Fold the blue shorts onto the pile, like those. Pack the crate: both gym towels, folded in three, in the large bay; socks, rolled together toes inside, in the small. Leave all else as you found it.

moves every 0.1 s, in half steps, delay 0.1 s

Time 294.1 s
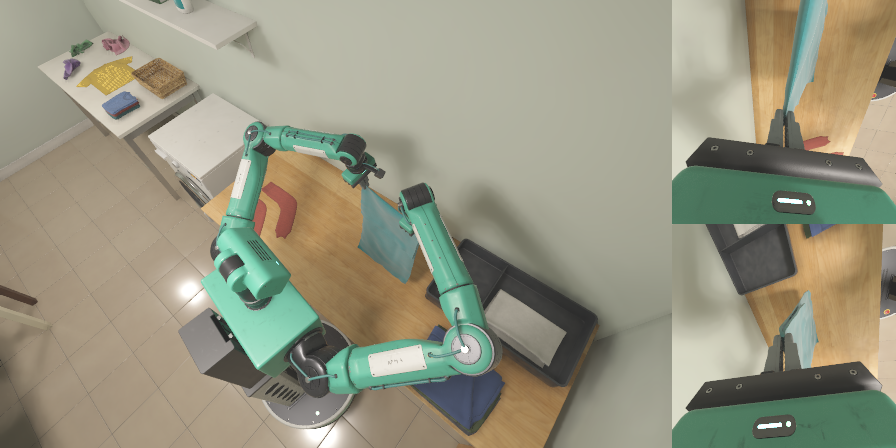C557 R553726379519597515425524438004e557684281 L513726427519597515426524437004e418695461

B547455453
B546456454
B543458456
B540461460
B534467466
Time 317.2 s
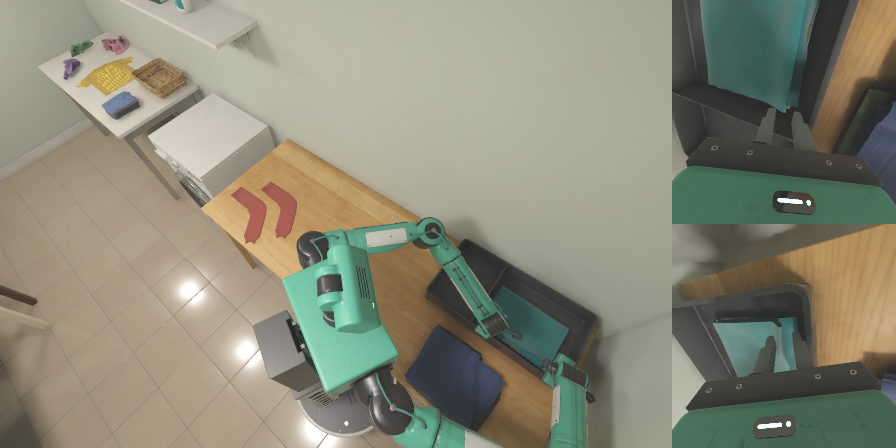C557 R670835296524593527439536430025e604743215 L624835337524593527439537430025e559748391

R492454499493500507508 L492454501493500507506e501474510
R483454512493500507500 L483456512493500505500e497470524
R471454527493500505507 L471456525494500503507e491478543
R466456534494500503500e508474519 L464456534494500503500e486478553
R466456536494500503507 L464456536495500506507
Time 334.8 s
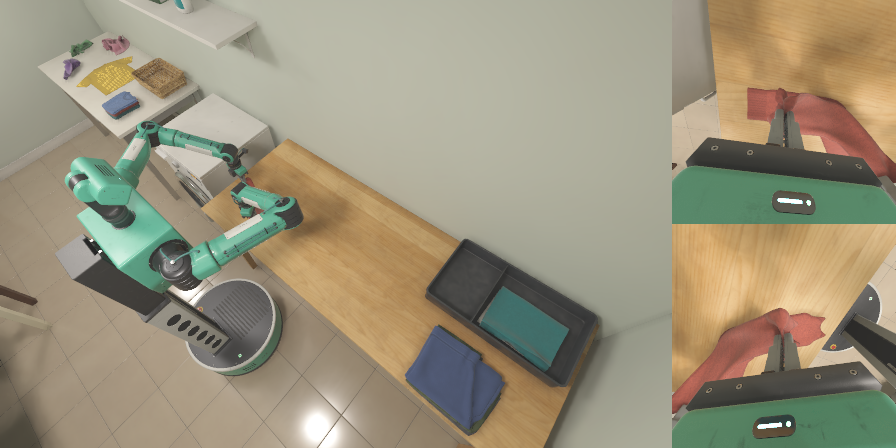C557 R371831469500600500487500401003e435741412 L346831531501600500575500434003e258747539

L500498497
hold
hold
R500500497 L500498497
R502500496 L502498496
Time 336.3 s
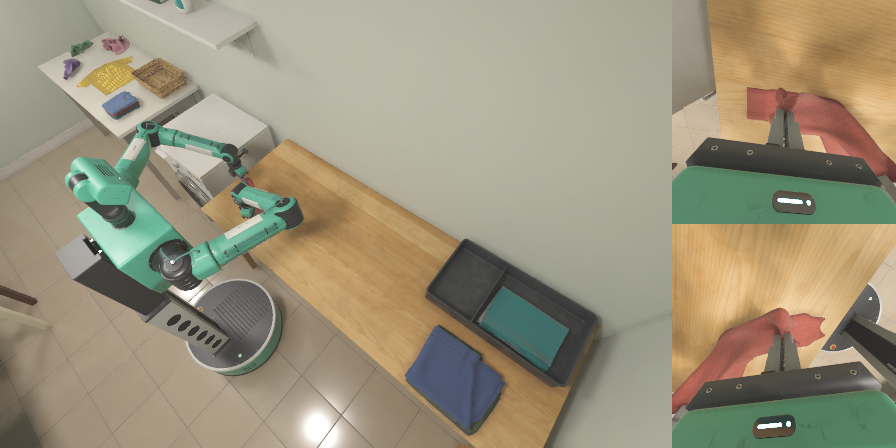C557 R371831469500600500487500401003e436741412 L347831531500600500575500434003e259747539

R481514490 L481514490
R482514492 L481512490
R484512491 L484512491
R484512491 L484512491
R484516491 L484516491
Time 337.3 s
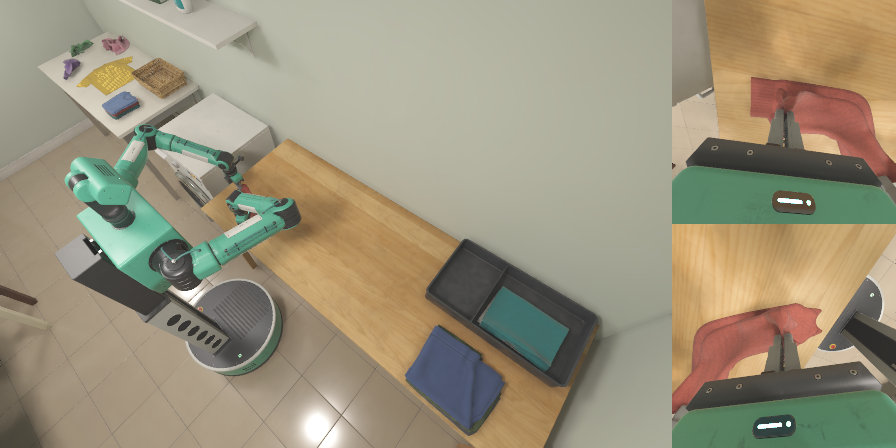C557 R363841466500600500487500401003e432748416 L338841527500600500575500434003e252751539

R489522494 L489522494
R492524494 L493524495
R495526494 L493526495
R496526496 L495526494
R497524497 L497522497
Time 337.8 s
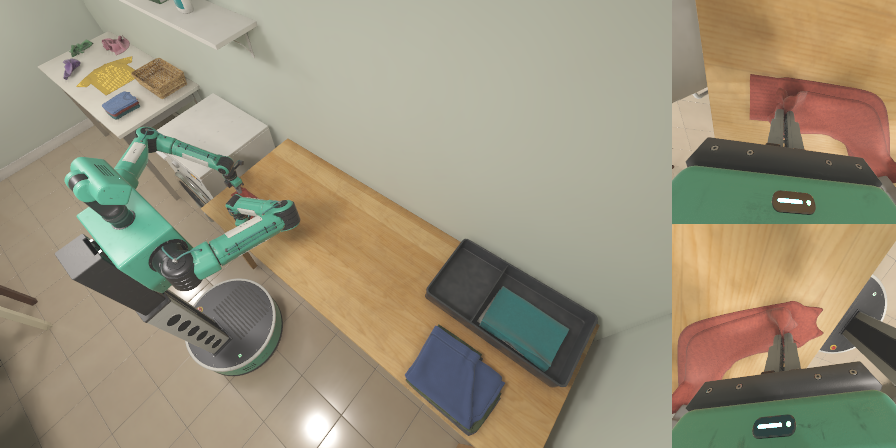C557 R360848465500600500487500401003e430753418 L335848526500600500575500434003e251754538

R500520497 L500520497
R500518497 L501518499e516508500
R501518499e497506503 L503516497e514504501
L503508497
R501502499
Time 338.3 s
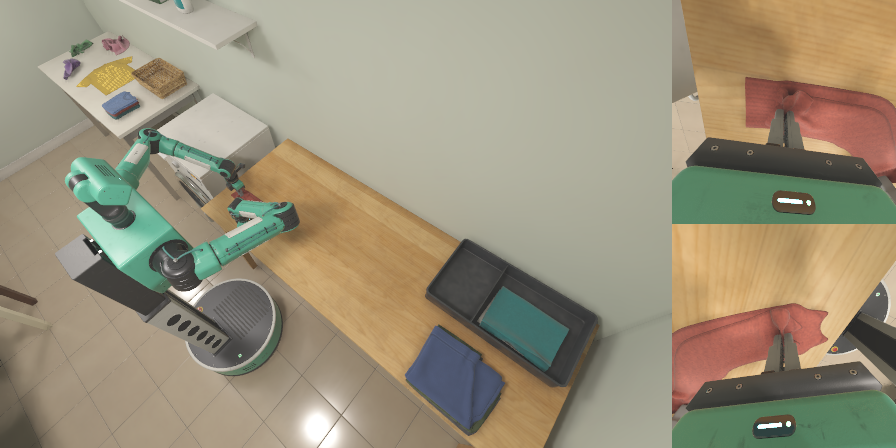C557 R360853465500600500487500401003e429756418 L336853526500600500575500434003e253757538

L499498499
hold
hold
hold
R500502497 L500502497
R499504496500500500510 L500506497500500500510
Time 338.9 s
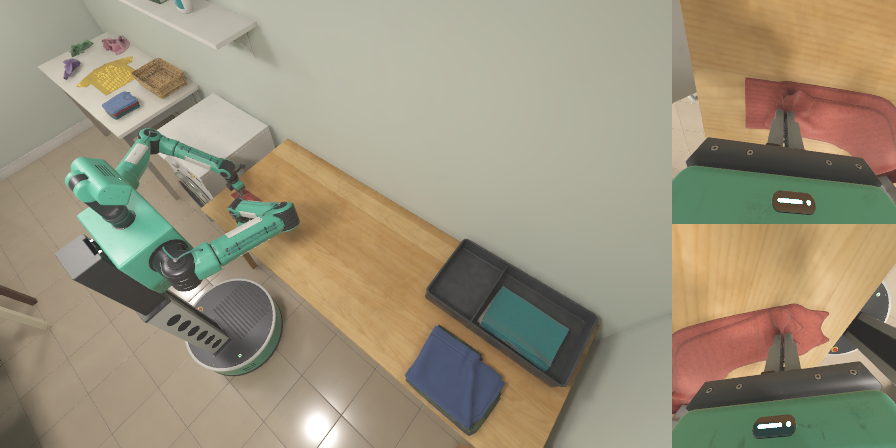C557 R361854465500600500487500401003e429756419 L336854526500600500575500434003e253757538

R499502493500500500505 L497504500500500500505
R501500492 L496500501500500500511
R499498490 L494498502
R499498490500500500515 L494498502500500500514
R499498490 L494498502
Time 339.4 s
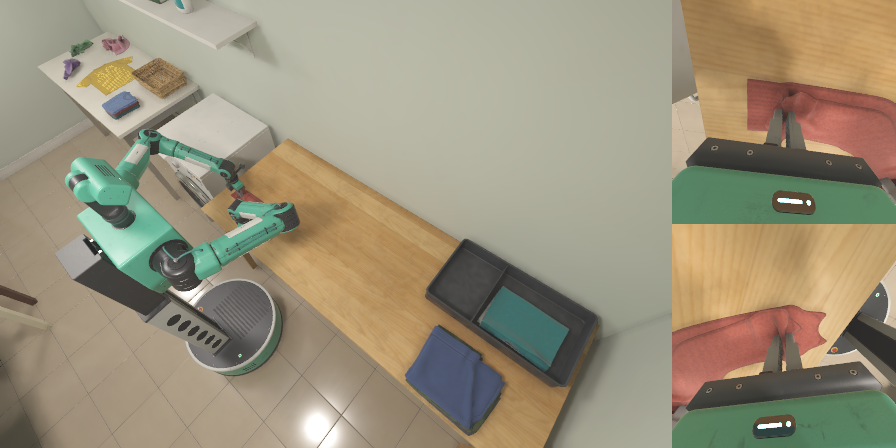C557 R360854463500600500487500401006e429757418 L335855527500600499575499434007e253757538

R499500490501500501516 L494498502501500501521
R499500490 L496498504
R499498490500500500507 L496498504500500500507
R498498491 L494498502
R498498491501500499507 L494498502500500500507
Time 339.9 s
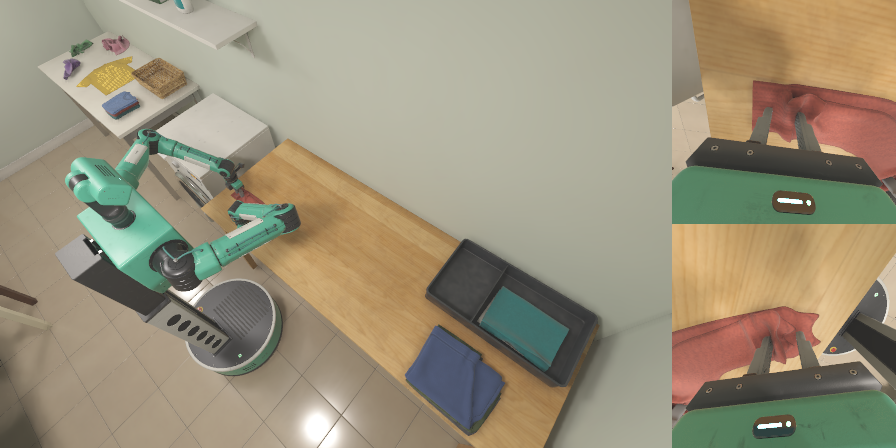C557 R360854461500600500487500401036e430757417 L333855529500600499575500434035e251757538

R499498490 L494498502
R499498490500500500507 L494496502501500499507
R499498490 L494498502
R499498490 L494498502
hold
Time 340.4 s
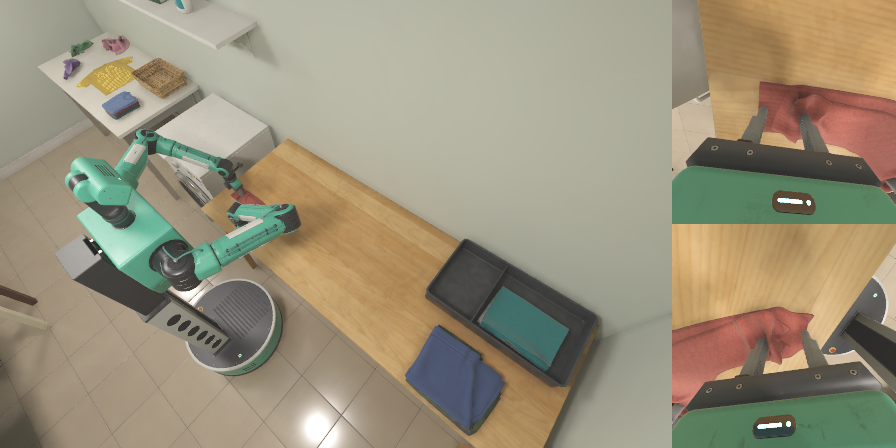C557 R360854459500600500487500401050e430757417 L332855530500600500575500434049e249757538

hold
R500500497
R500496497
R500484497 L500496497
R500470497 L500494497
R500462497 L500492497
R501460499 L500492497
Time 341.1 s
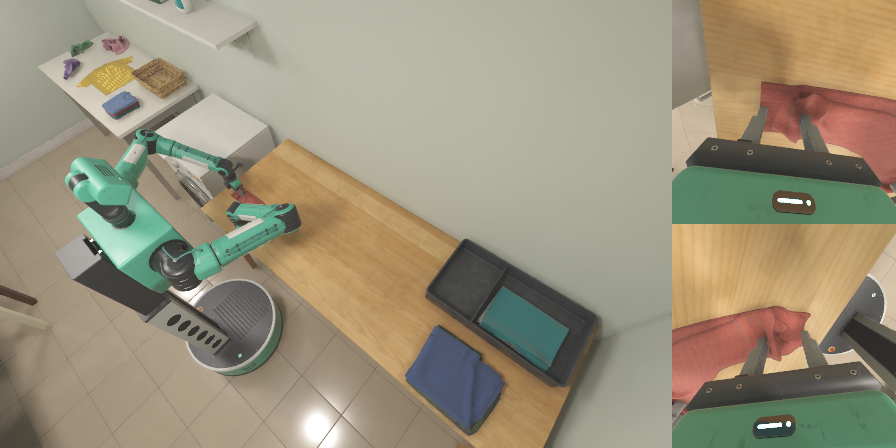C557 R360851459500600500487500401050e431755416 L331854530500600500575500434049e249757538

R501462499
R499466499 L500494497
R499478499
hold
L500498500
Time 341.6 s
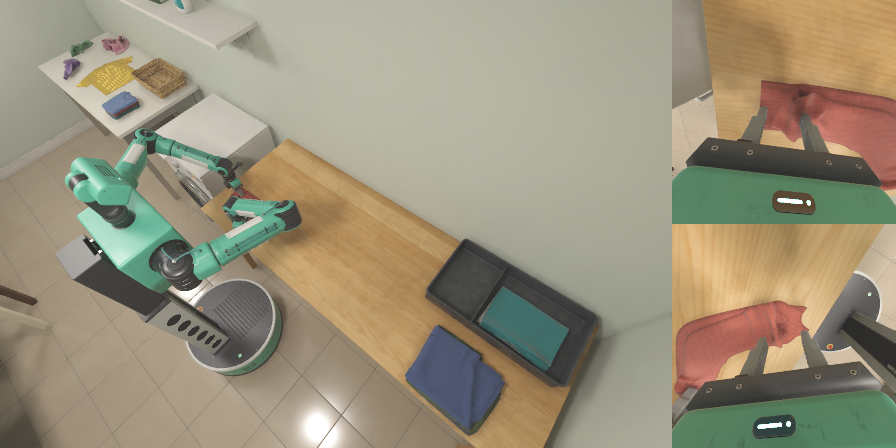C557 R360842459500600500487500401050e432750415 L331853530500600500575500434049e249756538

hold
hold
R522480491504506504500 L503498495499500499500
R542460484507512507500 L506498492497500497503
R552452480508514509500e544464432 L509498489497500497500
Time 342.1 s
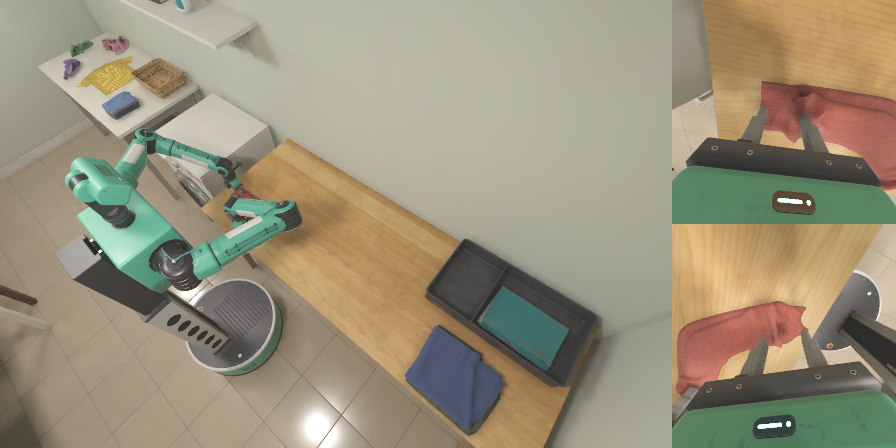C557 R361841459499600501486501401050e434749413 L332853530501600499575499434049e249756538

R551454482508512509500e538468431 L506500489497500497500
R549456483505512509500 L502504493497500497500
R548460484505512509500 L500506497
R549462486505512509500 L500508497
R551462485505512509500 L500508497
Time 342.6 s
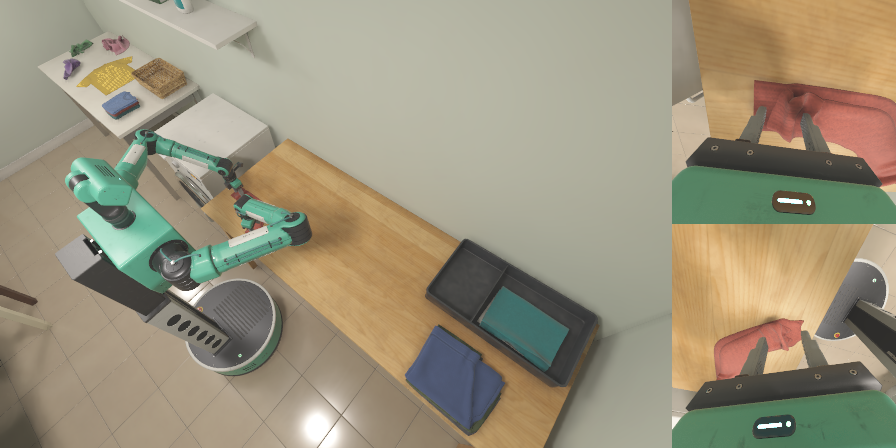C557 R375829454491599508474505404050e445741393 L333854529503600497575495434052e249757538

R549462483505512509500 L500506497
R545464484505512509500 L499506499
R527478492 L499504499
R509492498501502501500
hold
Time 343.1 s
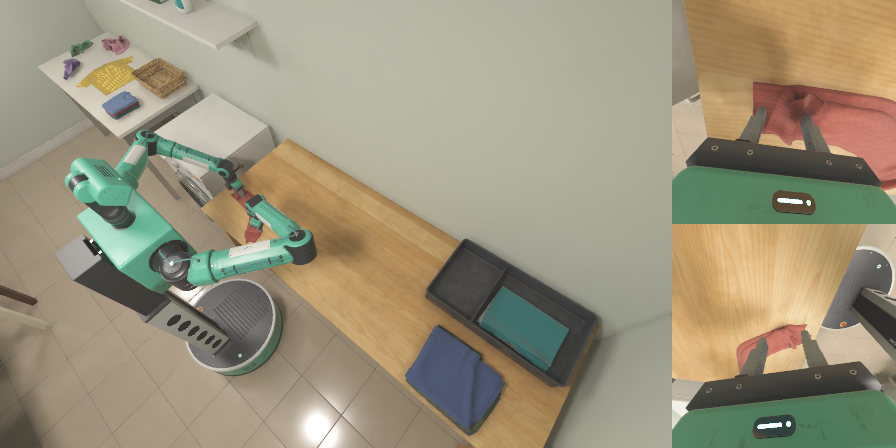C557 R387820451484598514464507407050e451737375 L333856529503600497575496434052e249758537

hold
hold
hold
L499502499500500500495
L499502499500500500489
hold
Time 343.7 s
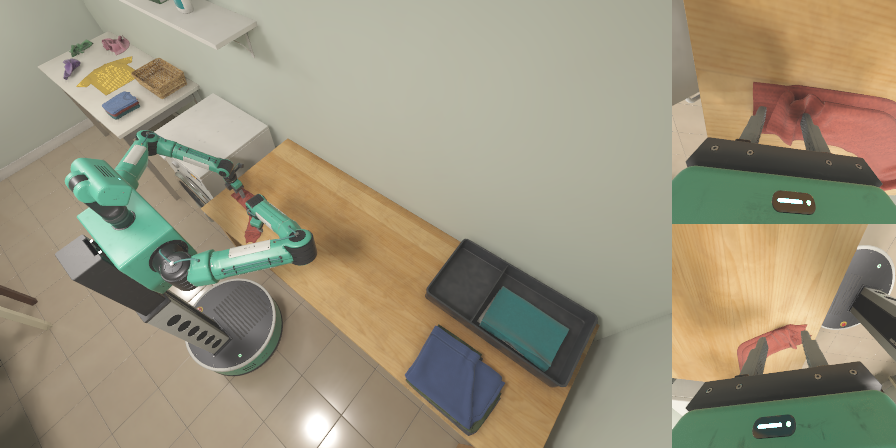C557 R387820451484598514463507407050e451737374 L333856529503600497575496434047e249758537

L499502499500500500493
hold
L499502499500500500494
hold
L499502499501500501494
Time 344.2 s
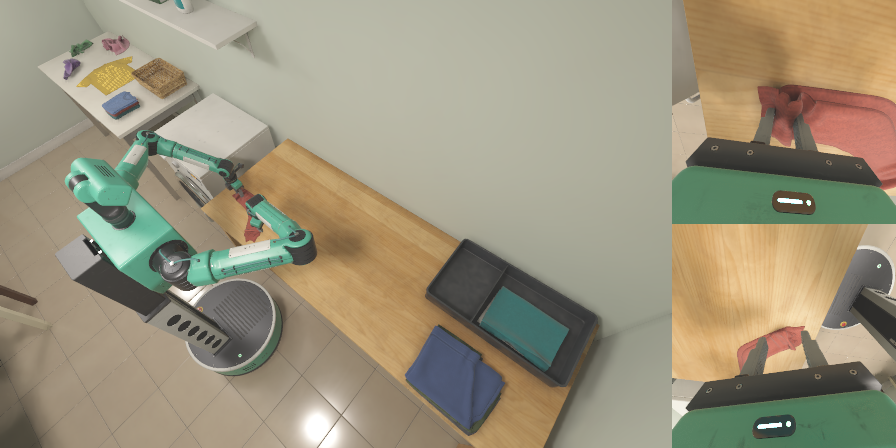C557 R387820451484598514463507407050e451737374 L333856529503600497575496434028e249758537

hold
L499502499500500500494
hold
L497502500501500501494
hold
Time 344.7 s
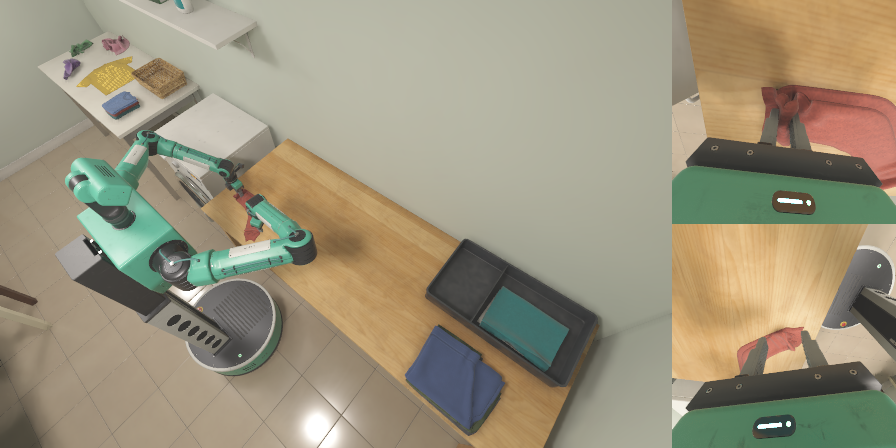C557 R387820451484598514463507407050e451737374 L333856529503600497575496434017e250758537

L497502500501500501496
hold
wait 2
L497502500501500501500
hold
hold
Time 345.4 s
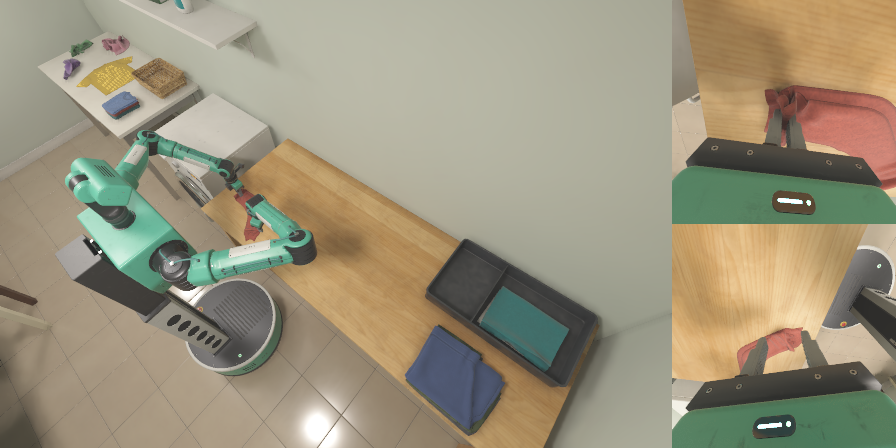C557 R387820451484598514463507407050e451737374 L333856528502600498575497434008e250758538

L500478494e505486503
L503452489501500501500
L508440488
L508438485501500501500
L509438484
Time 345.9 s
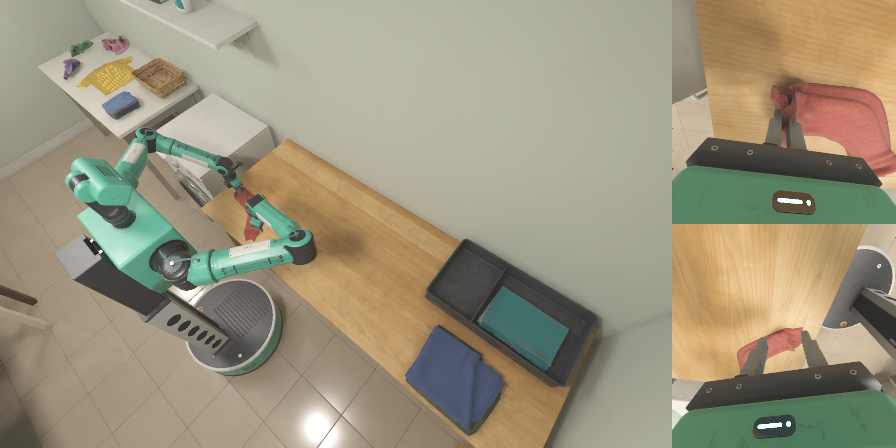C557 R387820452484598514463507407050e451737374 L334848527501600499575498434008e250754538

L508440485501498501500
L509440484503494500500e511470503
L513438478503492500500e511474503
L513438475501490499500e510480502
L511438477501488499500e510476502
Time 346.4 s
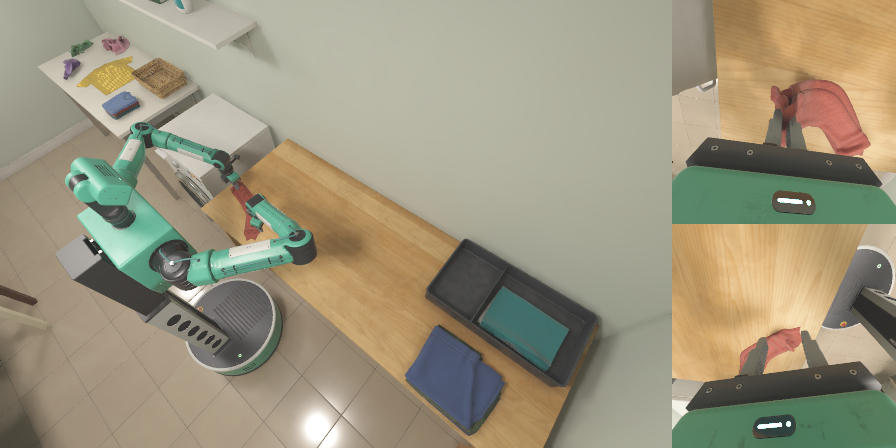C557 R387820452484598514463507407050e451737374 L337831523501600501577500437008e250747539

L511438477501488499500
L513438475501488499500
L513440475501488499500
L514438477503490497500
L513438478503490497500
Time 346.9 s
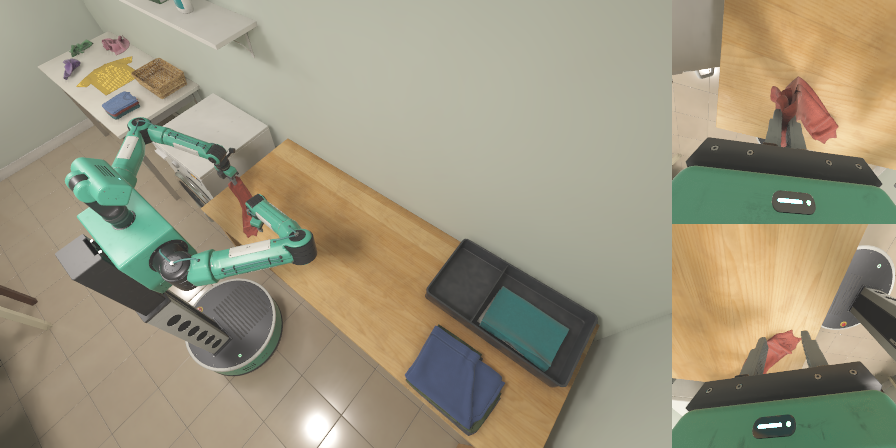C557 R387820451484598514463507407050e451737374 L341815516502600503584499446008e252741540

L511438477501488499500e514470501
Re498496504 L513438475501488499500e517466501
L513440475501488499500
L517442480500484494500
L521444484500482494500
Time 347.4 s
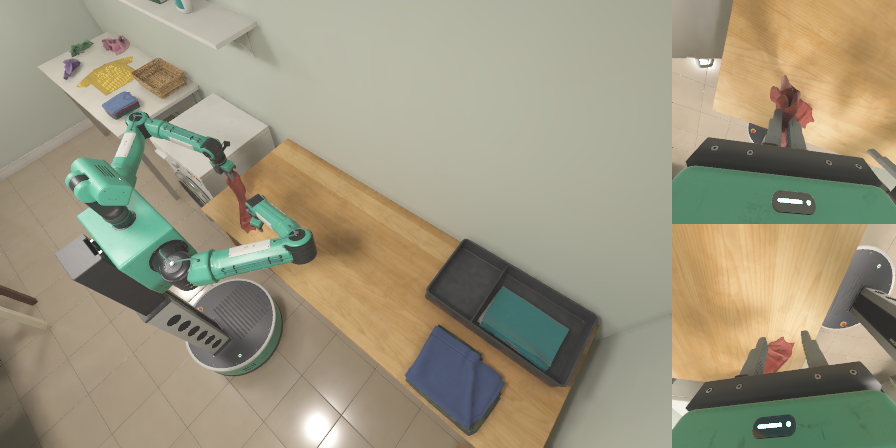C557 R387820451484598514463507407050e450736375 L345798510504600505589498455008e256733540

L522446486500480494500
L522446486501480492500
L524446484501480492500
L522446483502480493500
L522446486502480493500e520468496
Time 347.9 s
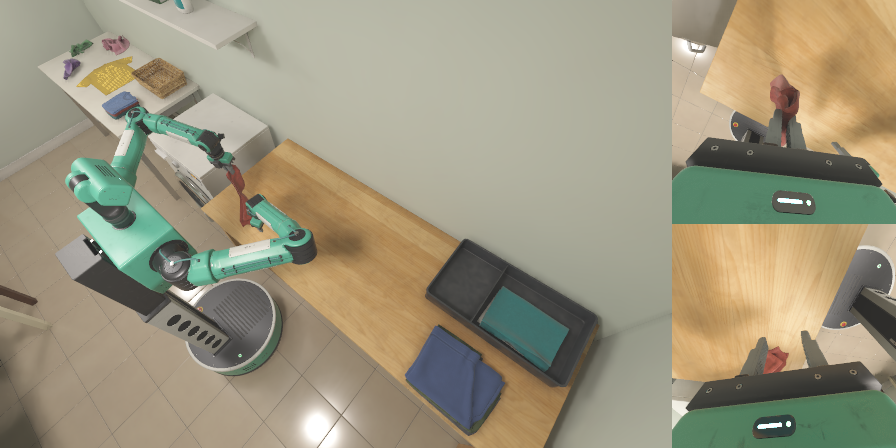C557 R387820451484598514463507407050e450736375 L351783507510599507596492472008e260727539

L521448487499480493500
L512468489499488496500
hold
hold
hold
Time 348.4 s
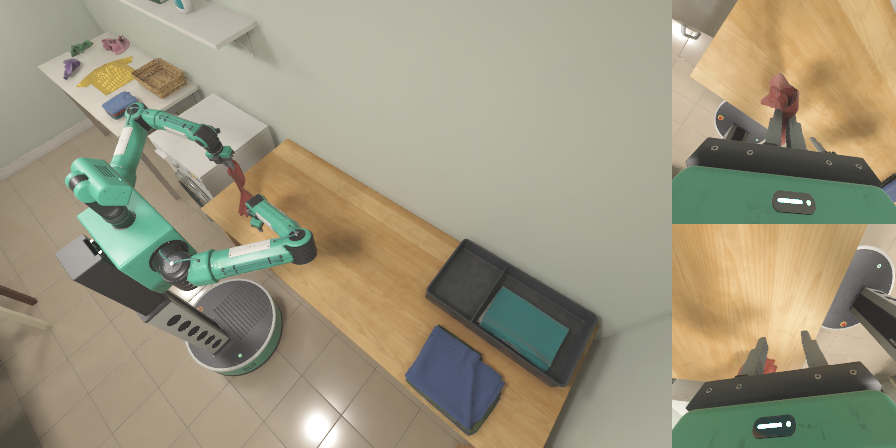C557 R387820451484598514463507407050e450736375 L356774504513599509598488485008e264721538

hold
L499498499
hold
hold
hold
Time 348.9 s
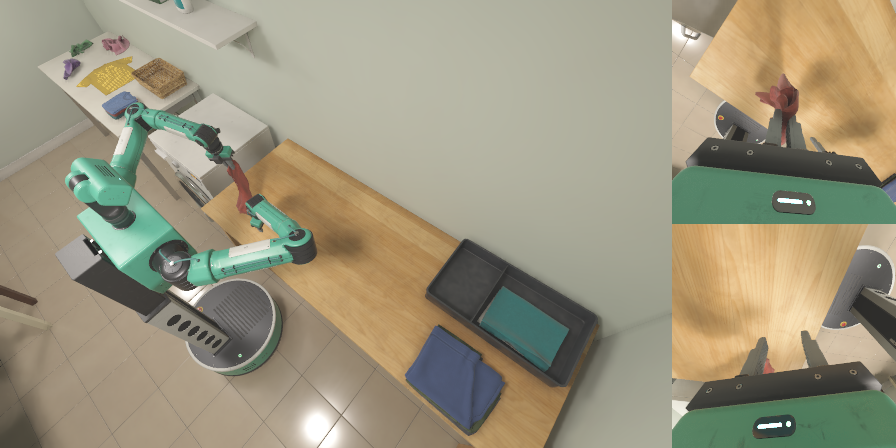C557 R387820451484598514463507407050e450736375 L356774504514599509598488485008e264721538

L509476492502490496500
L518452487502482493500
L522444483502480493500
L524446484499480493500
L524448494499480493500
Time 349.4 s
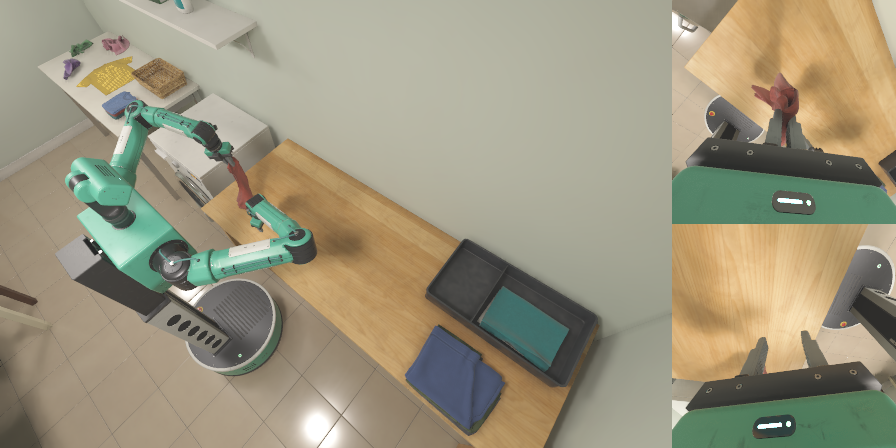C557 R387820451484598514463507407050e450736375 L359766502516598511599484495008e267717537

L525452502498480491500
L527454503498480491500
L527452503498480491500e518474490
L527452503499480490500
L527454503499482490500
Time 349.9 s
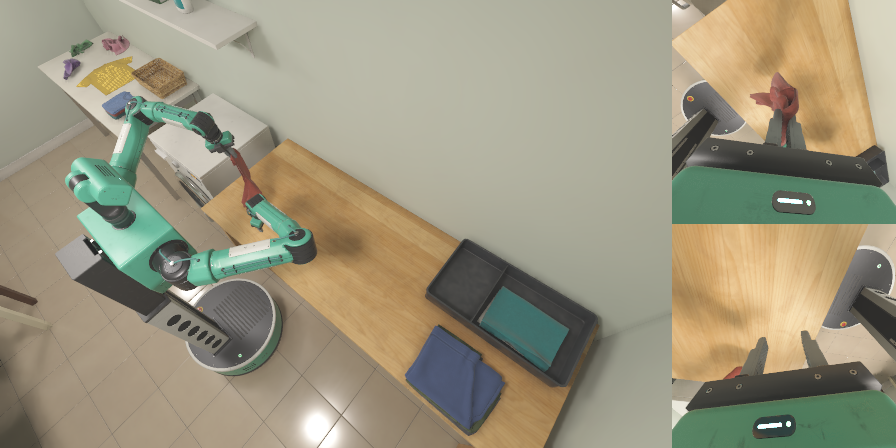C557 R387820452484598514463507407050e450736375 L367753502521597513596477514008e272711535

L527454503498482491500
L527452503498480491500
L527452503498480491500
L525456504498482491500
L517462504499486493500
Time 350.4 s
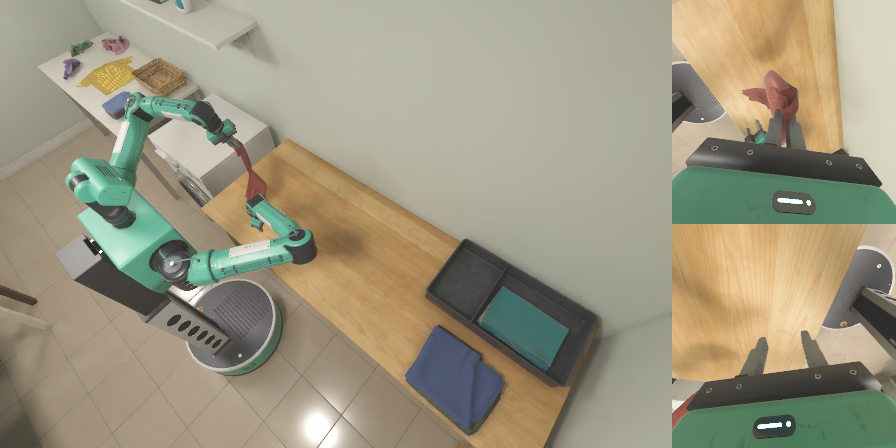C557 R387820451484598514463507407050e450736375 L375740504527595515590470532008e276705532

L511466503499490496500
L507470502500492497500
L507472502500494497500
L507472502499494496500e509484492
L508472503499492496500
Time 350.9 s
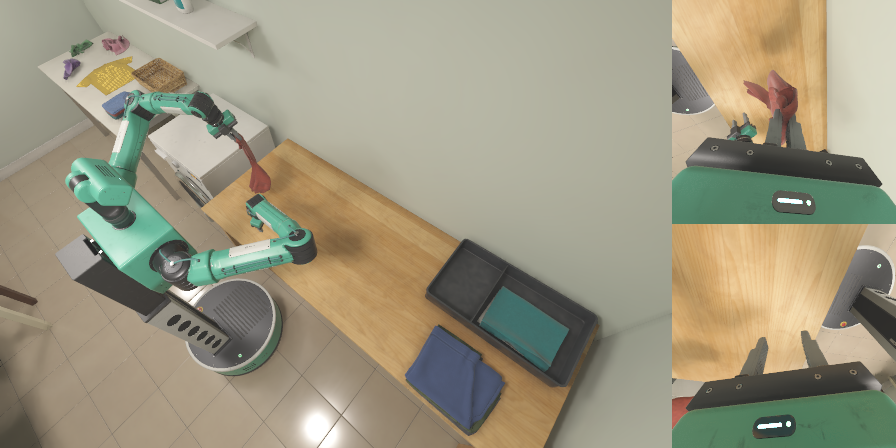C557 R387820451484598514463507407050e450736375 L378732505529594517585467540007e279701530

L507472502500492497500
L507472502500494497500
L507470502499494496500
L507472502497494497500
L503482500499496499500
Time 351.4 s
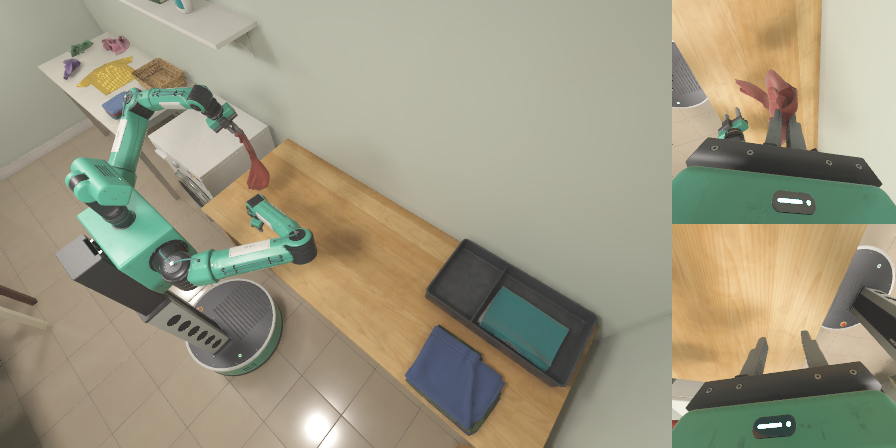C557 R387820451484598514463507407050e450736375 L381724506531593518581464546007e281697528

hold
L497498500
hold
hold
hold
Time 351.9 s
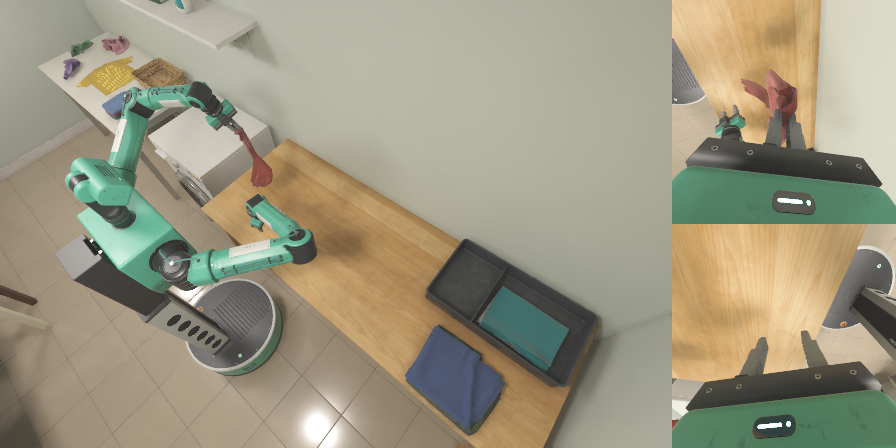C557 R387820451484598514463507407050e450736375 L382722506531593518580464548007e281697527

hold
hold
hold
hold
hold
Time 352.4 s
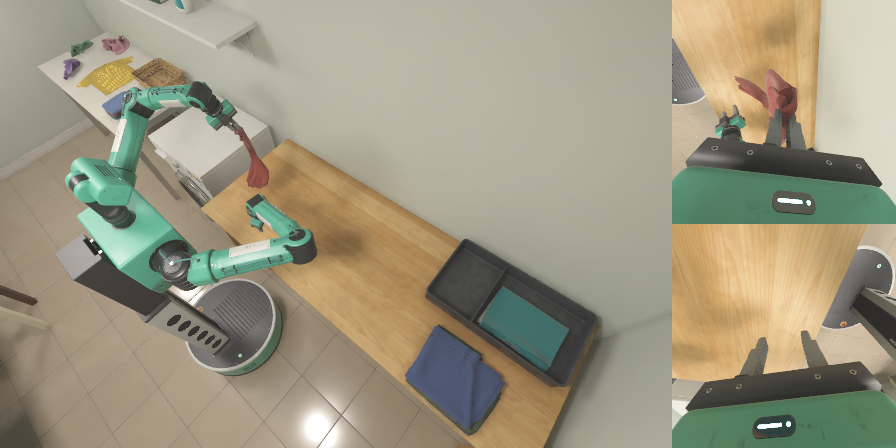C557 R387820451484598514463507407050e450736375 L382722506531593518580464548007e281697527

hold
hold
hold
hold
hold
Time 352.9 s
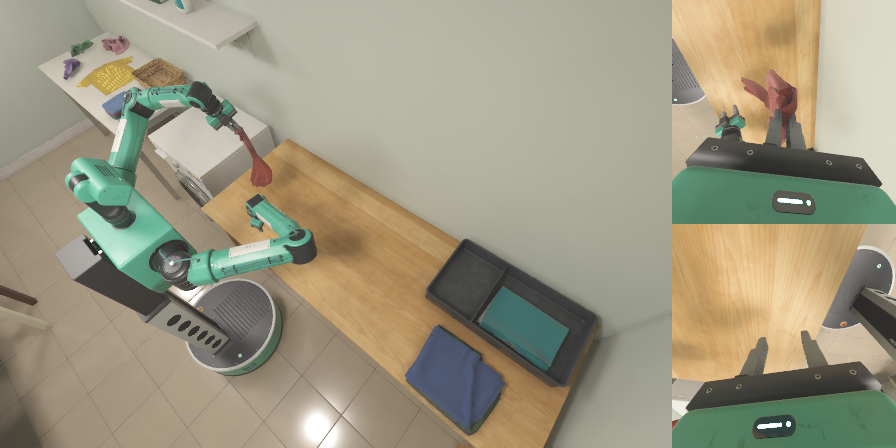C557 R387820451484598514463507407050e450736375 L382722506531593518580464548007e281697527

hold
hold
hold
hold
hold
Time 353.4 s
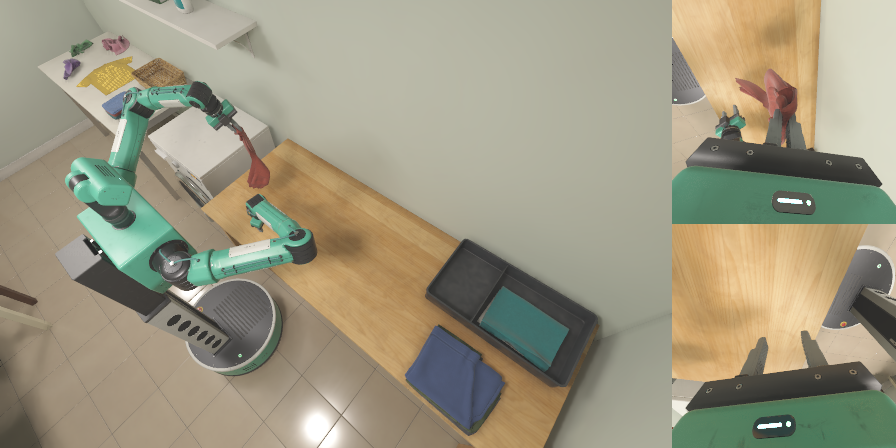C557 R387820451484598514463507407050e450736375 L382722506531593518580464548007e281697527

hold
hold
hold
hold
hold
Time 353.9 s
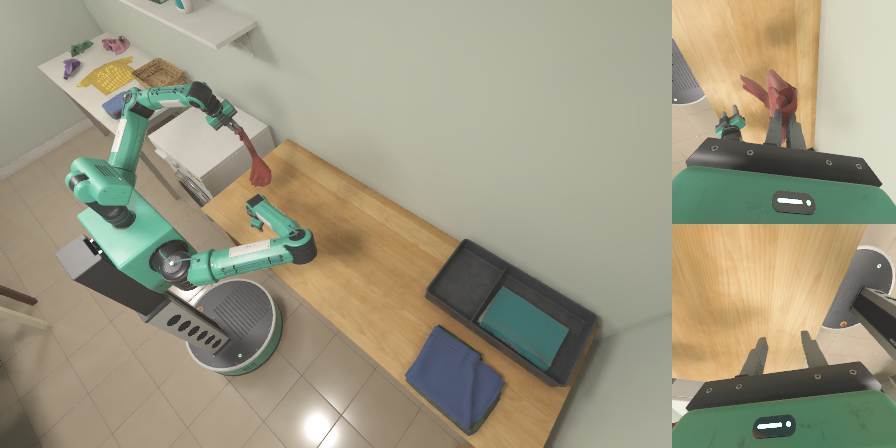C557 R387820451484598514463507407050e450736375 L382722506531593518580464548007e281697527

hold
hold
hold
hold
hold
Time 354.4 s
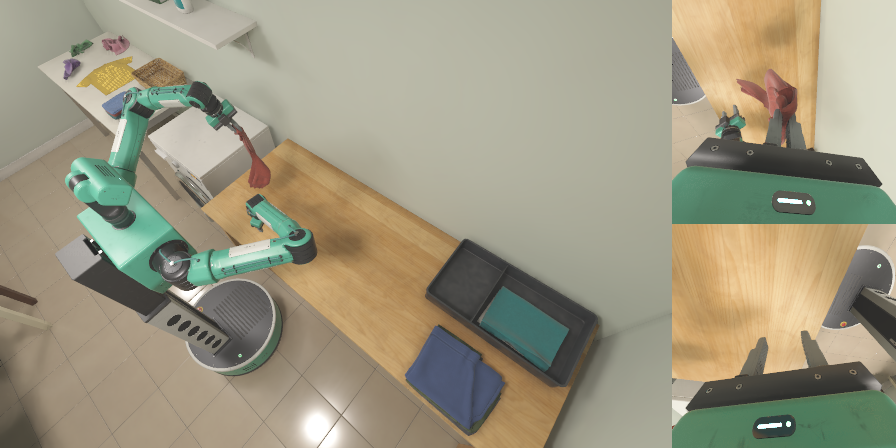C557 R387820451484598514463507407050e450736375 L382722506531593518580464548007e281697527

hold
hold
hold
hold
hold
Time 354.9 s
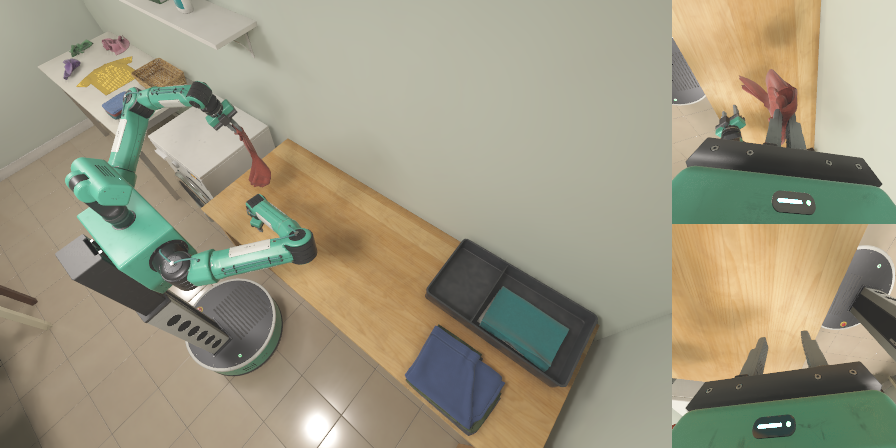C557 R387820451484598514463507407050e450736375 L382722506531593518580464548007e281697527

hold
hold
hold
hold
hold
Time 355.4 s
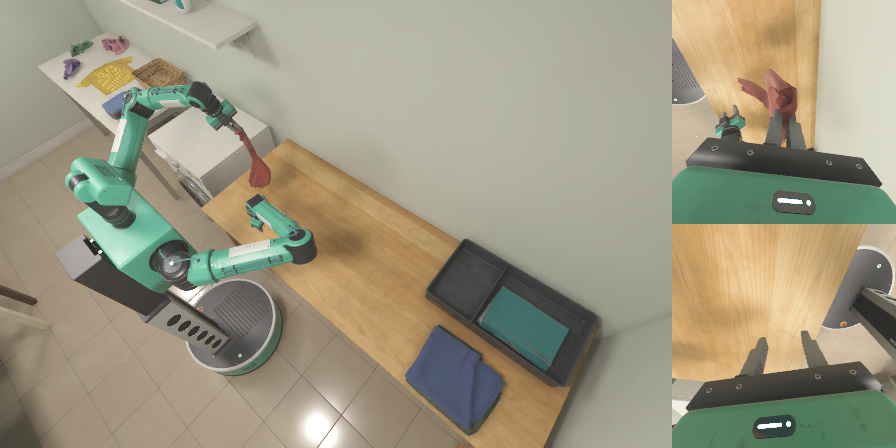C557 R387820451484598514463507407050e450736375 L382722506531593518580464548007e281697527

hold
hold
hold
hold
hold
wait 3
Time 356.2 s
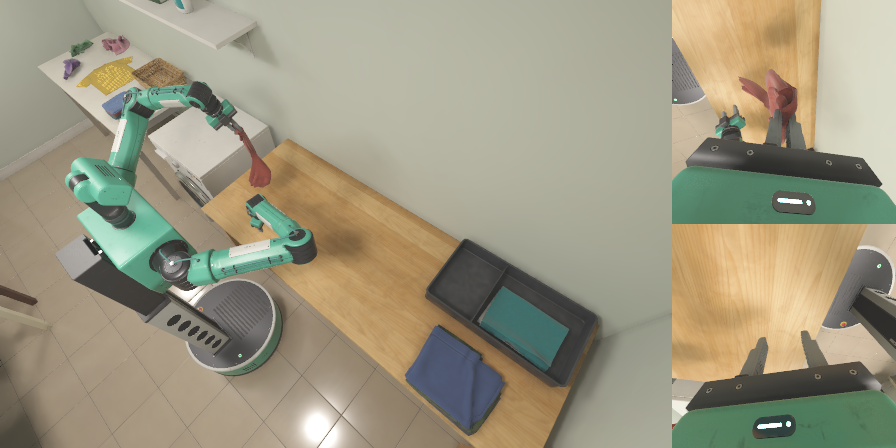C557 R387820451484598514463507407050e450736375 L382722506531593518580464548007e281697527

hold
hold
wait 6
R505496512505492493503 L501500504500496500500
R511492525511482485504 L505500509500492500500
R512490529512480484500 L506500510500492500500
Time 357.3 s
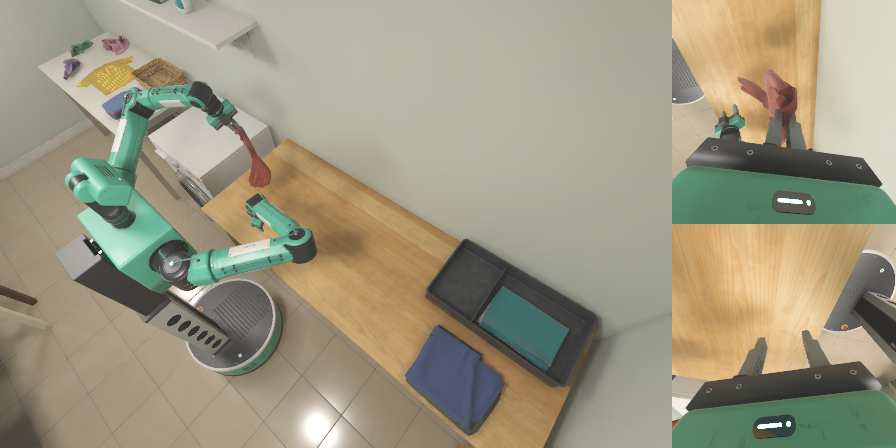C557 R388819453487598516468511406054e450736375 L382722507530593519579464549007e282697527

R511490530514480485500 L506500510500494500500
R511490530514478485500 L506500510500492500500
R514490531512478484503 L508500512500492500500
R514490531512480484500 L512500516500488500500
R512488532511480482500 L516502524500486500500
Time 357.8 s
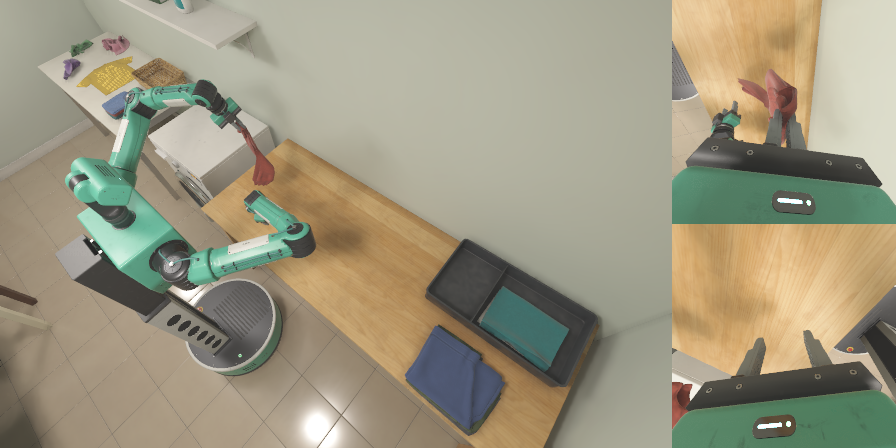C557 R392817462497597526490526404057e449734379 L385723511529594521576465555007e284697527

R512488532511480482500 L517502525499484501500
R511488533511480482504 L517502525499484501500e523496490
R509488532511480482500 L518502524500484500500
R511488530511480482500e492488521 L518500524500484500500
R511486530509482484500 L518502524500484500500
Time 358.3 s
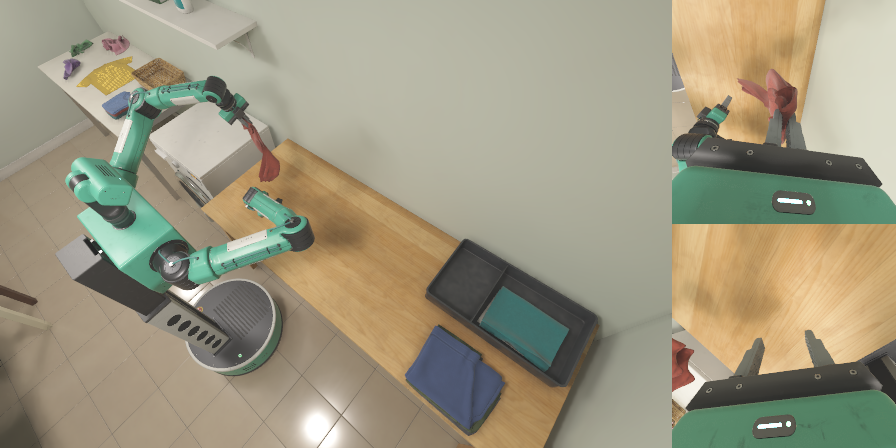C557 R396814471507593536514535407061e448731384 L391724518524594524567466566007e289696525

R508482533509482484503 L520504525500484500500
R508482533510482481500 L521504527500482500500
R509482532510482481500 L520502528500482500500
R509482532510482481500 L520502528500484500500
R509482532510482481503 L518502527500484500500
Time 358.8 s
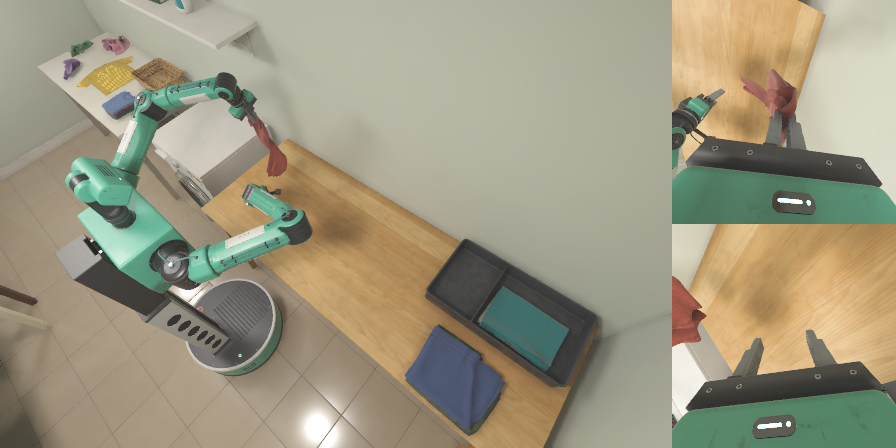C557 R399810480515587546536539415064e446728389 L397725526519594526556467576007e296696522

R507480532510482481500 L517502522500484500500
R505478530508484479500 L516500521500486500500
R505476530508486479500 L513500518500488500500
R505476530508484479504e489482521 L512502519500486500500e525500486
R505476530508484479500 L514502519500486500500
